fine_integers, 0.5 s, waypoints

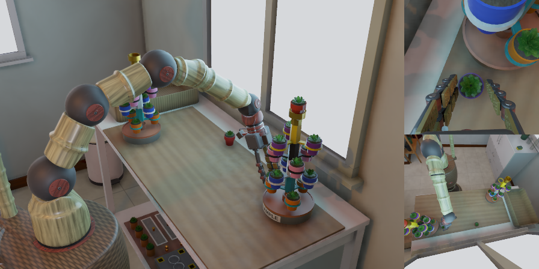R 707 -313 62, -1 -37 -93, -100 2 1, 54. Base. Camera -464 -925 992, 68 54 -50, 61 -79 -2
70739,-31262,6231,19936,-20213,3809,5403,0,0,0

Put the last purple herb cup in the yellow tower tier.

70969,-30747,7625,20128,-20051,3818,4378,-5,-3,-1
